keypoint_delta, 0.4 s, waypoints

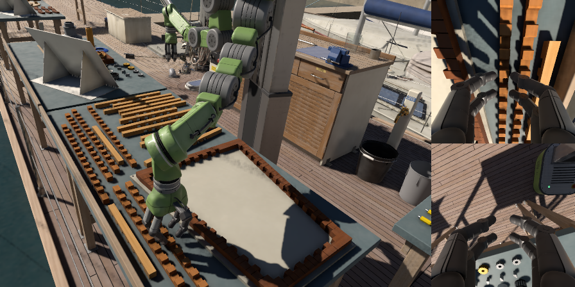R -225 545 1815, 0 100 0, 29 0 -96, 23, tips 18 -19 146, 18 19 146, -18 19 146, -18 -19 146. L -76 601 541, 0 100 1, -81 0 -59, 23, tips 18 19 146, 18 -19 146, -18 -19 146, -18 19 146. Base. Camera 633, 4 52 85, 100 -7 0

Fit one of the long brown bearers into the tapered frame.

R501500500501500497498500505t500500501i500500500m500500500r500500500 L503508502495500496502500502t500500500i500500500m500500500r500501500 B500500500
